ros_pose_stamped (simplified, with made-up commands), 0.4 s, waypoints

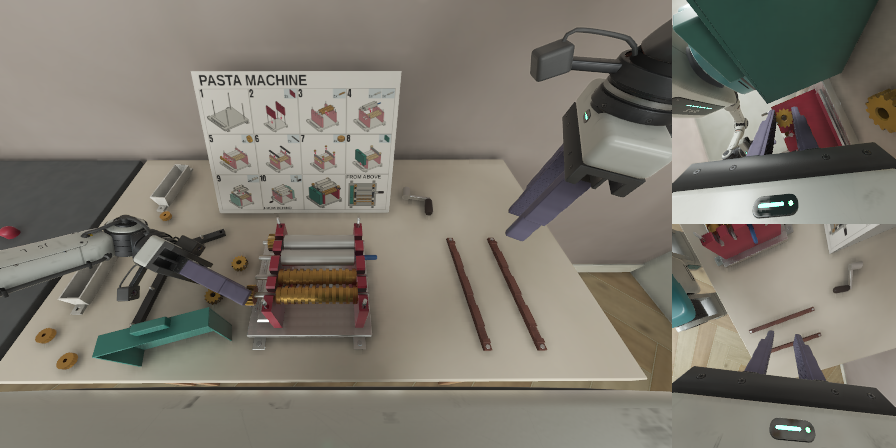R 360 -270 218, 0 -1 -100, 88 -48 0, 37. L 290 154 94, -40 -91 -11, 26 0 -97, 29. Base. Head 0 53. Camera 144 0 494, 60 0 -80, 0 -100 0
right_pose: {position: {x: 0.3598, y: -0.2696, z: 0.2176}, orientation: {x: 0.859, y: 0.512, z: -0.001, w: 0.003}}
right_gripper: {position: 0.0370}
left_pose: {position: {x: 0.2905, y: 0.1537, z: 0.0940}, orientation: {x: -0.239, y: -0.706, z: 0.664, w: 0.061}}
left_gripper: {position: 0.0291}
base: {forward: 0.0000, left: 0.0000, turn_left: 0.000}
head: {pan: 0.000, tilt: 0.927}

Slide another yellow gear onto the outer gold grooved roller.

left_pose: {position: {x: 0.2905, y: 0.1304, z: 0.0940}, orientation: {x: -0.237, y: -0.706, z: 0.664, w: 0.061}}
left_gripper: {position: 0.0000}
base: {forward: -0.0001, left: 0.0000, turn_left: 0.000}
head: {pan: -0.002, tilt: 0.926}
